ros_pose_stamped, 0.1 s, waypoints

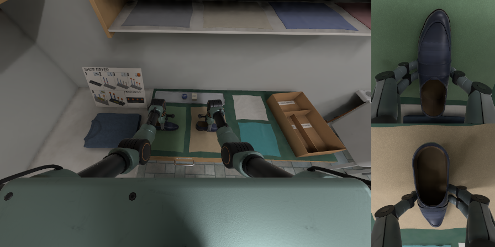R 551 -160 39, 0 1 -100, 100 -4 0, 54, tips 0 -37 145, 12 34 147, -12 35 146. L 557 153 39, 0 0 -100, -100 4 0, 55, tips 0 38 145, 12 -36 147, -12 -33 146. Base. Head 0 60. Camera 122 0 828, 49 0 -87, 0 -100 0
right_pose: {position: {x: 0.5506, y: -0.1603, z: 0.0393}, orientation: {x: -0.721, y: -0.693, z: -0.003, w: 0.001}}
right_gripper: {position: 0.0540}
right_thumb: {thumb_x: 0.0000, thumb_y: -0.0365, thumb_z: 0.1453}
right_index: {index_x: 0.0115, index_y: 0.0337, index_z: 0.1467}
right_middle: {middle_x: -0.0115, middle_y: 0.0355, middle_z: 0.1462}
left_pose: {position: {x: 0.5570, y: 0.1528, z: 0.0387}, orientation: {x: 0.693, y: -0.721, z: -0.001, w: 0.002}}
left_gripper: {position: 0.0549}
left_thumb: {thumb_x: 0.0000, thumb_y: 0.0375, thumb_z: 0.1452}
left_index: {index_x: 0.0115, index_y: -0.0357, index_z: 0.1465}
left_middle: {middle_x: -0.0115, middle_y: -0.0333, middle_z: 0.1463}
base: {forward: 0.0000, left: 0.0000, turn_left: 0.000}
head: {pan: 0.000, tilt: 1.052}

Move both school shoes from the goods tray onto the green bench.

right_pose: {position: {x: 0.5503, y: -0.1612, z: 0.0365}, orientation: {x: -0.724, y: -0.690, z: 0.001, w: -0.001}}
right_gripper: {position: 0.0400}
right_thumb: {thumb_x: 0.0000, thumb_y: -0.0206, thumb_z: 0.1423}
right_index: {index_x: 0.0115, index_y: 0.0201, index_z: 0.1437}
right_middle: {middle_x: -0.0115, middle_y: 0.0236, middle_z: 0.1442}
left_pose: {position: {x: 0.5568, y: 0.1517, z: 0.0352}, orientation: {x: 0.688, y: -0.726, z: -0.001, w: 0.001}}
left_gripper: {position: 0.0408}
left_thumb: {thumb_x: 0.0000, thumb_y: 0.0216, thumb_z: 0.1422}
left_index: {index_x: 0.0115, index_y: -0.0212, index_z: 0.1438}
left_middle: {middle_x: -0.0115, middle_y: -0.0210, middle_z: 0.1441}
base: {forward: 0.0000, left: -0.0001, turn_left: 0.000}
head: {pan: -0.014, tilt: 1.057}
